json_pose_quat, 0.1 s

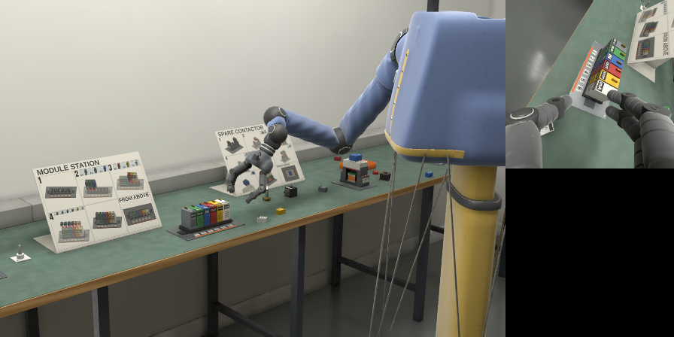R 703 -95 122, 51 30 -81, 82 -44 36, 59, tips 0 -42 177, 15 40 178, -15 40 178. Base. Camera 532 2335 853, 5 -97 -25, -100 -5 1
{"arm": {"position": [0.703, -0.095, 0.122], "rotation": [0.021, 0.789, 0.530, 0.309], "gripper": 0.059, "thumb": [0.000, -0.042, 0.177], "index": [0.015, 0.040, 0.178], "middle": [-0.015, 0.040, 0.178]}, "base": [0.000, 0.000, 0.000]}

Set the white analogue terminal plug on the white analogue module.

{"arm": {"position": [0.680, -0.099, 0.119], "rotation": [0.030, 0.752, 0.593, 0.287], "gripper": 0.060, "middle": [-0.015, 0.041, 0.178]}}
